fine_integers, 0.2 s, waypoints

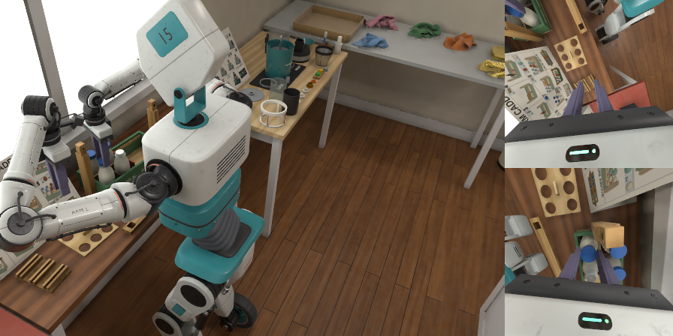R 445 4 168, 0 0 -100, 94 -35 0, 39. L 310 290 323, 0 0 -100, -96 28 0, 26. Base. Camera -527 883 1184, 31 -70 -64, -89 -45 6
44492,386,16813,25777,17918,17,3866,31022,29006,32263,-18887,25068,-14,2578,0,0,0

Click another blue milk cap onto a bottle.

44491,386,15813,25774,17919,31,2869,31022,29006,32262,-18885,25069,-13,2579,0,1,1
